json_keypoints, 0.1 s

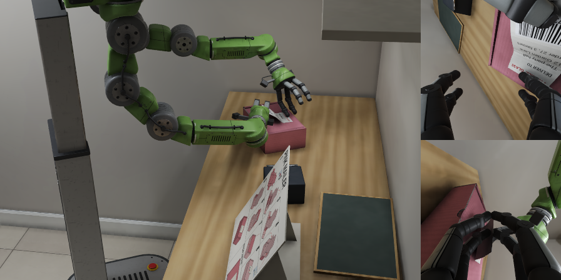R 570 -19 987, 45 88 -14, 17 7 98, 0, tips 18 -6 146, 18 8 146, -18 7 146, -18 -7 146. L 692 -59 997, 23 -68 -70, -9 70 -71, 104, tips 18 57 147, 18 -63 147, -18 -62 146, -18 62 146. Base. Camera -164 -1822 1931, 25 84 -48, 95 -30 -3
{"right": {"points": [515.9, -124.5, 1003.9, 568.7, -19.7, 977.4, 572.1, -18.3, 997.0], "thumb": [18.4, -5.5, 146.0], "index": [18.4, 7.6, 145.9], "middle": [-18.4, 7.1, 146.3], "ring": [-18.4, -7.4, 146.5]}, "left": {"points": [664.7, 22.9, 1080.8, 686.5, -15.1, 953.0, 697.6, -102.0, 1041.0], "thumb": [18.2, 57.4, 147.1], "index": [18.4, -62.8, 146.6], "middle": [-18.4, -62.1, 146.5], "ring": [-18.4, 62.4, 146.3]}, "base": [0.0, 0.0, 0.000]}

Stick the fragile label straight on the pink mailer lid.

{"right": {"points": [516.1, -124.7, 1004.0, 569.0, -19.8, 977.5, 572.4, -18.4, 997.2], "thumb": [18.4, -3.1, 145.1], "index": [18.4, 4.2, 144.4], "middle": [-18.4, 3.5, 145.0], "ring": [-18.4, -1.4, 144.1]}, "left": {"points": [663.8, 22.3, 1071.6, 685.1, -14.2, 941.7, 696.8, -105.0, 1034.7], "thumb": [18.2, 64.4, 146.1], "index": [18.4, -62.5, 146.1], "middle": [-18.4, -62.4, 146.0], "ring": [-18.4, 62.4, 146.2]}, "base": [-0.1, -0.2, 0.000]}
